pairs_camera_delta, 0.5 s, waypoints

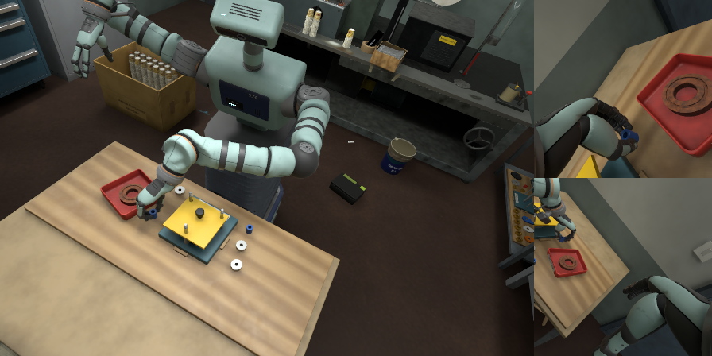R -449 -295 808, -16 65 74, -36 66 -66, 81, tips 13 -10 103, 18 89 104, 3 90 105. L -291 86 782, -15 66 74, 68 -47 56, 12, tips 13 -27 104, 19 -51 105, 5 -52 106. Base. Camera 740, 16 -65 -74

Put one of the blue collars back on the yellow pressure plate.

R: position x=+0 y=+0 z=+0 rotation rx=+0.0 ry=+0.0 rz=+0.0 | L: position x=+71 y=-13 z=-75 grip=-12 thumb thumb_x=+1 thumb_y=-7 thumb_z=-2 index index_x=+0 index_y=+4 index_z=-1 middle middle_x=+0 middle_y=+5 middle_z=-2 | base forward=+0 left=+0 turn_left=+0.0
